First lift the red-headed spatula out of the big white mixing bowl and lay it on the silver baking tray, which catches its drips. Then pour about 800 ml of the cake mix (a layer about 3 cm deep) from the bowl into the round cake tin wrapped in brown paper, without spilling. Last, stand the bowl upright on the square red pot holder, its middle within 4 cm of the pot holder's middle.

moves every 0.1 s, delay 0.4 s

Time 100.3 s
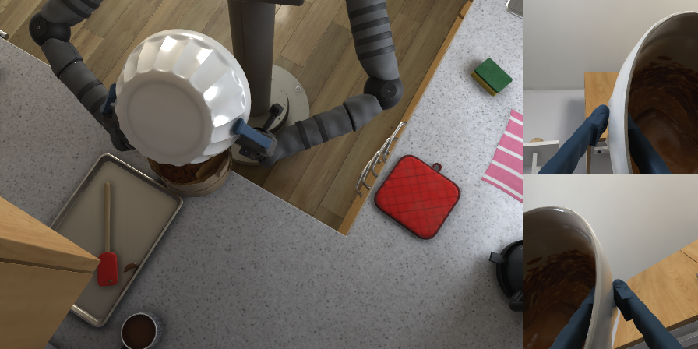C575 R427717355520402501402480507005e365758418 L487717337471405489412521543006e580763379

Re500497497 Le499496498
R502494501
R503494503 L498493505499503501500
R504494505495499502500 L498492507498503501500
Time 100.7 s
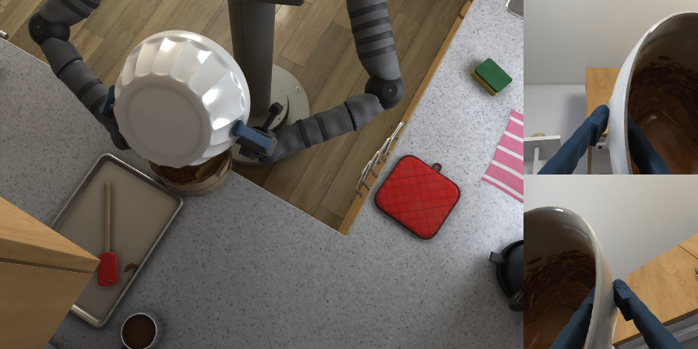C575 R427716354519402498402481506005e364758418 L487717336471405486412521544006e581763379

R504495505 L498493507497503501500
R504495505494499503500 L498493507497504501500
R503495505 L498493507497503502500
R503495505494498503500 L498493507497503502500
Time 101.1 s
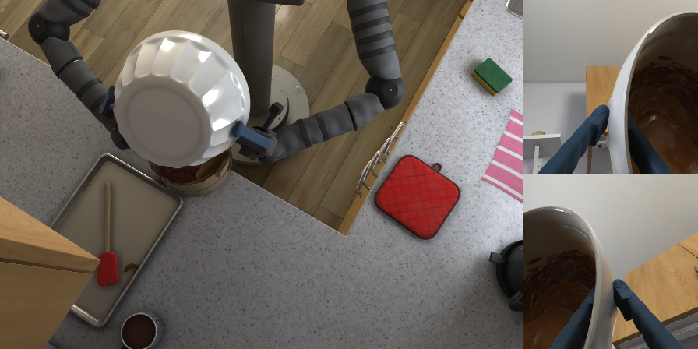C575 R427716354519402497402481506005e364758419 L487717336471405486413521544006e581763379

R504495505 L498493507497503502500
R504495505494499503500 L499493507497504501500
R504495505 L499493507497504501500
R504495505495499503500 L499493507497503501500
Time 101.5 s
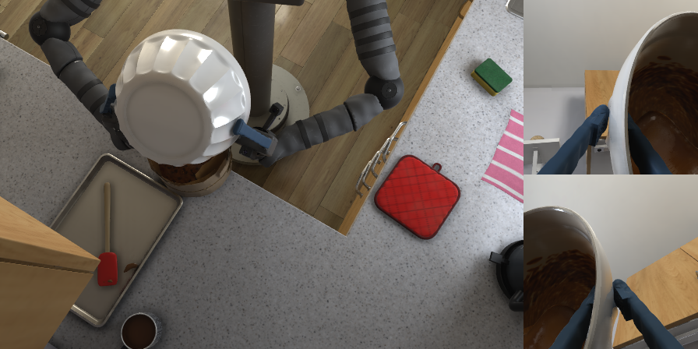C575 R427717355520402500402480506005e365758419 L487717337471405489412521543006e580763379

R504495505495499503500 L499493507497503501500
R504496505495499503500 L499494507497503501500
R503496505495499503500 L498494507497503501500
R503496504495499503500 L498494507497503501500
